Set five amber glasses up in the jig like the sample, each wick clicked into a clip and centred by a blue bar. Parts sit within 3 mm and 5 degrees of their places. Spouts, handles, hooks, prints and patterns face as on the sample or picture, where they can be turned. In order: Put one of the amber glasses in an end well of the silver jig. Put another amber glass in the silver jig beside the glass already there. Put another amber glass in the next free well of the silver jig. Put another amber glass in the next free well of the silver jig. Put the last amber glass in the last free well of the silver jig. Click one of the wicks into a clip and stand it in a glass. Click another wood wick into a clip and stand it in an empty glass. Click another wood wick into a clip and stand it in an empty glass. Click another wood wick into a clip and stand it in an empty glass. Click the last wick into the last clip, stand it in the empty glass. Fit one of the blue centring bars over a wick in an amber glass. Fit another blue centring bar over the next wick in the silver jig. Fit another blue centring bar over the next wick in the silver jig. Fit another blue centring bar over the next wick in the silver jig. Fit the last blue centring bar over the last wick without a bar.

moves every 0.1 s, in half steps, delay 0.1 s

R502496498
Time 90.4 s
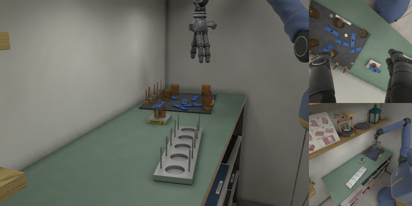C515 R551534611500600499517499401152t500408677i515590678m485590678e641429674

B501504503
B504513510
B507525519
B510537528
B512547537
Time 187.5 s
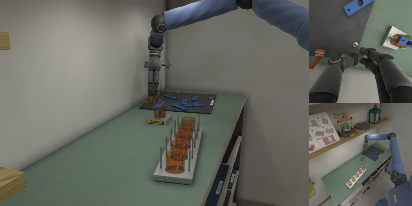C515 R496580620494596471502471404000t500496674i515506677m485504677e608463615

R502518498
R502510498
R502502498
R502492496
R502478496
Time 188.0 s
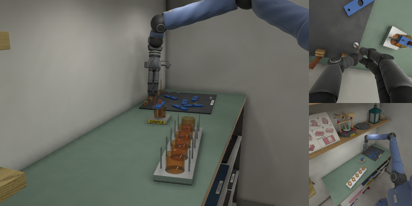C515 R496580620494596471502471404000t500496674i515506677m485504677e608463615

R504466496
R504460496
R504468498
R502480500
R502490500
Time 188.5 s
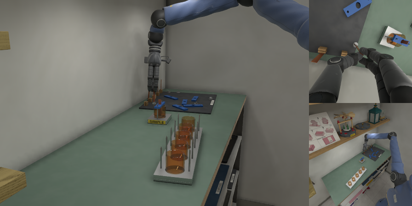C515 R496573619494596472502472404000t500495674i515506677m485504676e609460613

hold
hold
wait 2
R502486498t500511495i500490496m500492497
R504472498t500507497i500493497m500495498
R511448495t500504498i500495498m500497499
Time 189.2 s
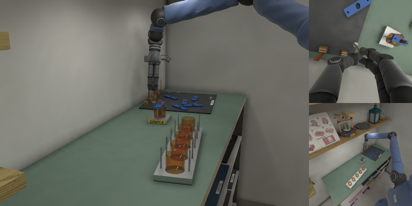C515 R496572620494596471502471404000t500495675i515506677m485504677e609459613

R521434490t500503499i500496499m500498499
R549438477500494500500t500502499i500498499m500499499
R573456458500490500500t500501500m500499500
R566468431500488502500i500499500m500500501
R542476406500488502500t500501500
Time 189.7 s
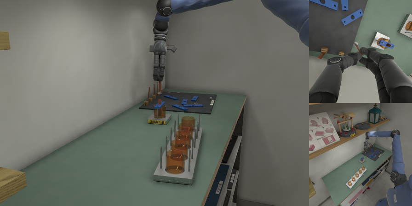C515 R505558615495596472505472404000t500494675i515507678m485506677e620449612

R520484393500490500500t500500499i500499500
R506486388500490498500t500499500m500500499
R502486388500488500500
R502488386500488500500m500501500
R504488388500490500500
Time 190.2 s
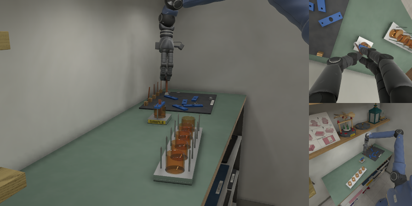C515 R511554587496596473515473405000t500493676i515507678m485506677e626447612

R504488390498490500500
R502490388498490502500
R502492386500488502500
R502494388500488500500e456510493
R502494390498490500500i500500499e455510491
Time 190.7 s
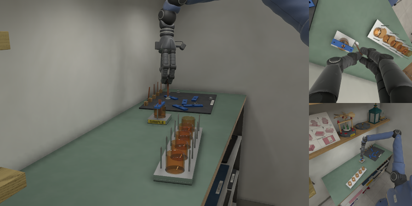C515 R511552557498596473525474407000t500493676i515507678m485506678e619449611

R504496388498490502500
R504496388498490502500
R502496390498490502500
R502498390498490502500
R504498388500488502500e439496467
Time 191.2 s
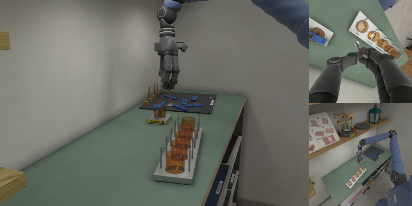C515 R511552527500596473533475409000t500493676i515507678m485506678e606451607

R504496388500488502500e440486459
R504496388498490500500
R502496390498490502500
R502496388498490502500
R502496388498490502500
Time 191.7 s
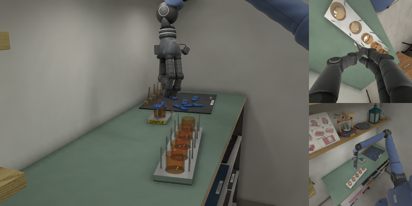C515 R511552497502597474543476413000t500493676i515507678m485506678e589445594

R502496390498490502500
R502496392498490502500
R502496390498490502500
R502498390498490502500
R502504388498488502500
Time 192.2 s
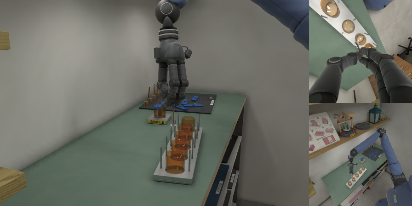C515 R511552467504597475551477417000t500493676i515507678m485506678e574435574

R501516398498490502500
R502546422498492502500
R501570450
R500572478
R500558496
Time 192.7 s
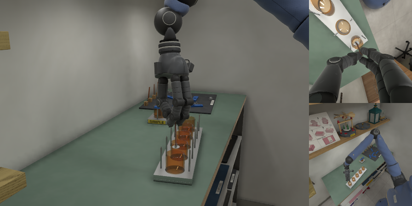C515 R511562444505597476558477421000t500493676i515508678m485506678e561433553

R502540502
R502522500
R502508500
hold
hold
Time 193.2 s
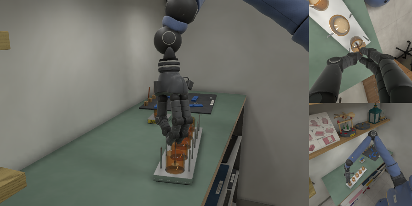C515 R511572443505597475557477422000t500493676i515508678m485506678e556437552

hold
hold
hold
hold
hold
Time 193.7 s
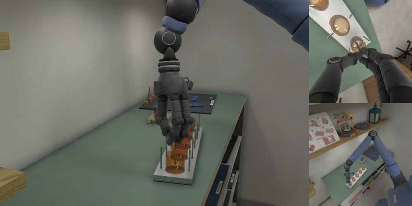C515 R511572443505597475557477422000t500493676i515508678m485506678e556437552

hold
hold
R504506496500500502500
R504514496498502504500
R504518496
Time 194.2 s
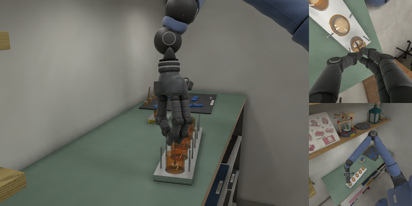C515 R511573443504597475558477422000t500493676i515508678m485506678e556438552

R504518498500502504500
R504516498
R504510498
R502504498
Ri500500501
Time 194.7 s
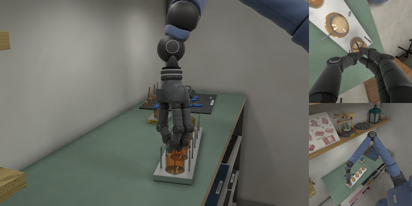C515 R511577443502597474557478421000t500493676i515507677m485506678e554440552

Ri500500501
Rt500499500i500501500m500501500
Rt500497500i500502500m500502500
Rt500496500i500504500m500504500
Rt500495500i500504500m500504500
Rm500504500
Rt500497501
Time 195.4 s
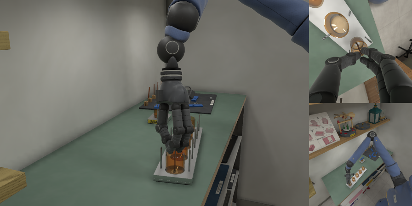C515 R511578442502597474557478421000t500489675i515511678m485510678e554440552

Ri500501500m500502500
Rt500498501
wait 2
R502486500
R502472502
R503452508
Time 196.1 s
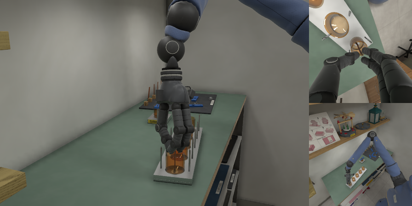C515 R511577443502597474557478421004t500486676i515512678m485512678e554440552

R502442522t500496500i500505500m500505500
R500458556502502502500
R496482590502504502500
R494496608502506502500
R494498610504506502500
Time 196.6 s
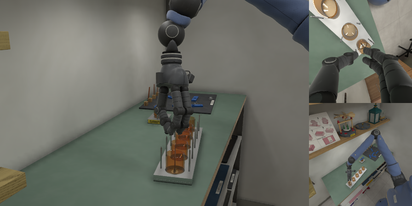C515 R511567454500597474556479420012t500482676i515517678m485517678e564438564

R496498608504504504500
R497496606504504504500
R496496608506504505500
R494498608506506503500
R494498608506506503500
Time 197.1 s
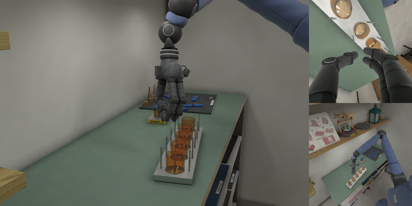C515 R509567484496597475553481417013t500482676i515517678m485517678e578447587

R495498606504504504500e557512548
R494496608506504505500e562496539
R496494608506506503500e560500539
R497496606506506503500e554506536
R494498610506506505500e557500530
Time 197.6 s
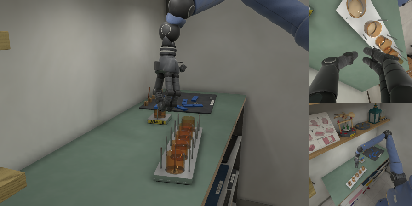C515 R507567513492597478550485415013t500482676i515517678m485517678e594451602

R494498610e554494524
R494496610504506502500e552490520
R494496610506506505500
R496496608506506505500
R496496608
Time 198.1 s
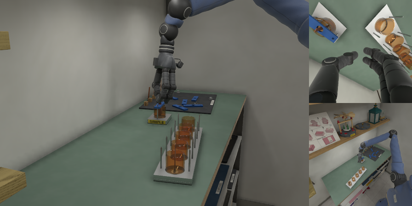C515 R505568543488597481546488412013t500482676i515517678m485517678e610450608

R494496610504506502500
R494496608506506505500
R495496606506506505500
R497496606
R497498606504504502500
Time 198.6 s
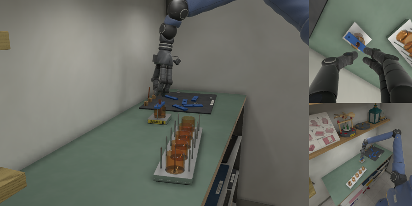C515 R503567572484597484542492410013t500482676i515517678m485517678e620447610

R495496606506506505500e512494499
R495494606506506505500
R495496606504506504500
R494496608504506504500
R494498608504506504500
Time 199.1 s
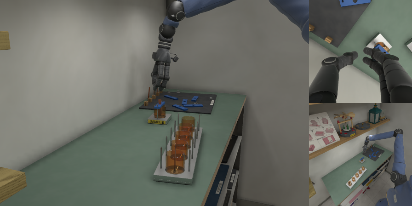C515 R501567602481597487538495408013t500482676i515517678m485517678e625446611

R494496608504504502500
R494496608506504503500
R495496604506506505500
R489502599506506505500
R480506590504504502500
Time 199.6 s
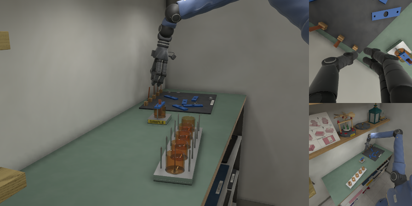C515 R499567631478597490534499406013t500482676i515517678m485517678e624447612

R471512567
R465516545502502502500
R471514523
R483506510
R494500503
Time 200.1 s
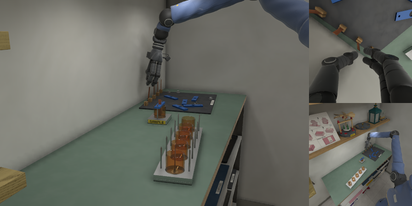C515 R492571648477597492533500405013t500482676i515517678m485517678e614454612

hold
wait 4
R502496498
hold
hold
R502504498
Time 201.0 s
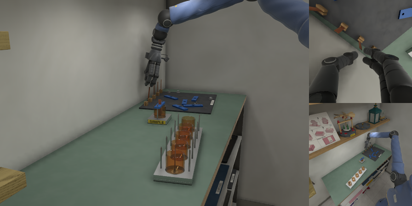C515 R490572649476597492532501405013t500482676i515517678m485517678e613454612

R502512498
R504520500
R504522500
R502518498
R502512498
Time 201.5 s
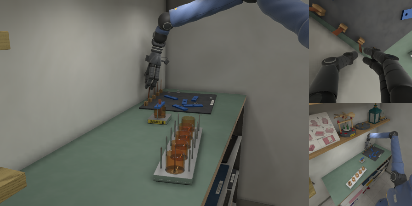C515 R491576649476597492532500405013t500482676i515517678m485517678e613457613

hold
hold
hold
Rt500505500i500496500m500496500
hold
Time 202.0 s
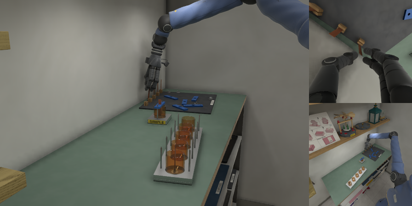C515 R490578649476597492532500405012t500482676i515517678m485517678e613458614

Rt500505500i500496500m500496500
Rt500505500i500496500m500496500
Rt500505500i500496500m500496500
Rt500504500i500496500m500496500
Ri500496500m500496500
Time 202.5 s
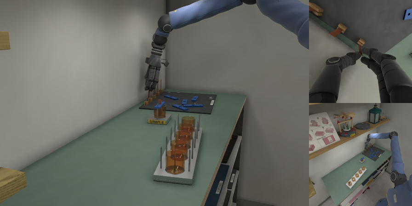C515 R490578649476597492532501405000t500490677i515511678m485511678e613458614

Ri500499500m500499500
Rt500503499i500498500m500499500
hold
Rt500503499i500498499m500499499
R502490498
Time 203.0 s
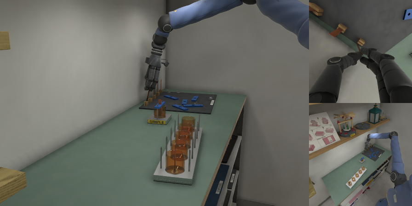C515 R490578649476597492532501405000t500493676i515509678m485509678e613458614

R502480498
R504464498m500499500
R508450497
R527452491
R556468486
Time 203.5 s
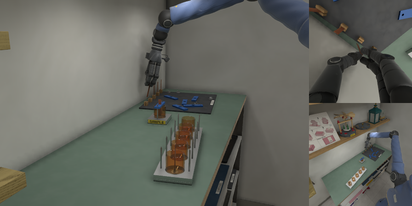C515 R491571648476597493532501405000t500493676i515509678m485508677e614454613

R578486482498492498500
R584496483495480493500
R582502487493472489500
R582504489492466485500
R582502489492464485500
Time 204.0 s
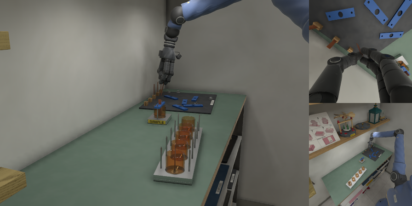C515 R512569644483598487546496411000t500493676i515509678m485508677e627446611

R582502487494464485500
R582500487496464483500
R582502487496462483500
R580502488496464483500
R582502489496464483500
